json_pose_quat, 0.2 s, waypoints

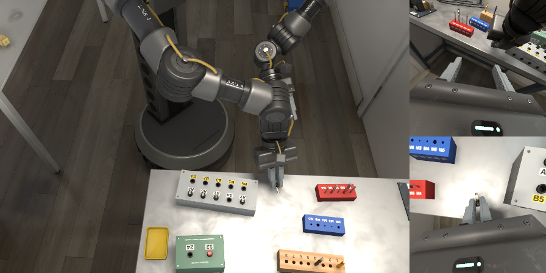R 697 -206 24, 44 -23 -87, -47 -88 -1, 11. L 580 -62 85, 79 -42 -45, -47 -88 0, 70. Camera 868 -644 898, -41 38 -83, 68 74 0
{"right": {"position": [0.697, -0.206, 0.024], "rotation": [0.060, 0.937, -0.235, 0.251], "gripper": 0.011}, "left": {"position": [0.580, -0.062, 0.085], "rotation": [0.128, 0.826, -0.205, 0.508], "gripper": 0.070}}

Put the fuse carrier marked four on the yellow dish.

{"right": {"position": [0.694, -0.214, 0.053], "rotation": [0.061, 0.936, -0.240, 0.250], "gripper": 0.000}, "left": {"position": [0.579, -0.062, 0.086], "rotation": [0.128, 0.827, -0.205, 0.508], "gripper": 0.071}}
